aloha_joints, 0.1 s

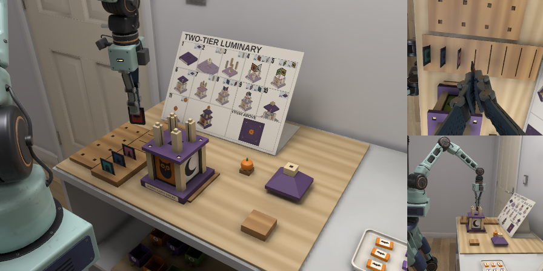R joints -49 36 -37 101 27 52 69, 493 184 970, 1 1 -100, 93 37 1, 1. Torso joints 389. Base. Camera -156 -507 1447, 69 50 -53, 57 -82 -3
[-0.862, 0.620, -0.647, 1.766, 0.466, 0.907, 1.209, 0.01, 0.389, 0.000, 0.000, 0.000]

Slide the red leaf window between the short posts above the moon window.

[-0.846, 0.554, -0.639, 1.761, 0.390, 0.954, 1.081, 0.00, 0.389, 0.000, 0.000, 0.000]
